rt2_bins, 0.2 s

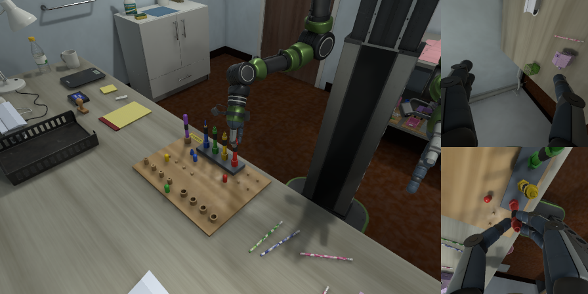R 405 -283 145, -2 0 -100, -92 -38 2, 7, tips 0 -12 146, 12 11 147, -12 13 147. L 545 223 406, 86 0 -51, -51 0 -86, 126, tips 0 75 145, 12 -74 147, -12 -74 147. Base. Camera 1047 142 775, -60 -46 -65, -60 80 -1

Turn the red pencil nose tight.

0 128 128 128 128 128 82 255 128 128 128 128 128 128 128 128 128 128 128 128 128 128 128 0 128 128 128 128 128 128 128 128 128 128 128 128
